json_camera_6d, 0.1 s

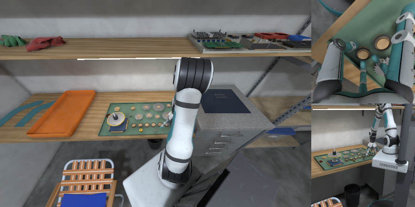R 149 174 885, 0 71 71, -4 -71 71, 49, tips 0 -33 147, 108 -35 133, 19 27 146, -19 26 146, -113 -37 129. Base. Camera 781, 0 -71 -71
{"arm": {"position": [0.149, 0.174, 0.885], "rotation": [-0.999, 0.029, -0.029, -0.041, -0.707, 0.706], "gripper": 0.049, "thumb": [0.000, -0.033, 0.147], "index": [0.108, -0.035, 0.133], "middle": [0.019, 0.027, 0.146], "ring": [-0.019, 0.026, 0.146], "little": [-0.113, -0.037, 0.129]}, "base": [0.000, 0.000, 0.000]}

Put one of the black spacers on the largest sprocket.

{"arm": {"position": [0.149, 0.174, 0.884], "rotation": [-0.999, 0.030, -0.028, -0.041, -0.708, 0.705], "gripper": 0.046, "thumb": [0.000, -0.029, 0.147], "index": [0.112, -0.036, 0.129], "middle": [0.018, 0.025, 0.147], "ring": [-0.018, 0.024, 0.147], "little": [-0.113, -0.037, 0.129]}, "base": [0.000, 0.000, 0.000]}
